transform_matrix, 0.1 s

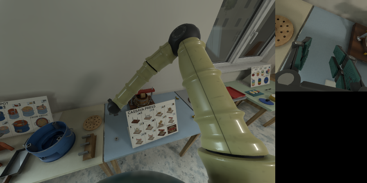R 685 103 183, 60 14 -79, 22 -98 -1, 54. Base. Camera 137 -13 778, 79 -11 -60, -14 -99 0
matrix: 0.769 0.222 0.600 0.685 0.171 -0.975 0.141 0.103 0.616 -0.006 -0.788 0.183; gripper: 0.054
base: 0.000 0.000 0.000

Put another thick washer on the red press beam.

matrix: 0.759 0.273 0.592 0.643 0.211 -0.962 0.172 0.114 0.616 -0.006 -0.788 0.154
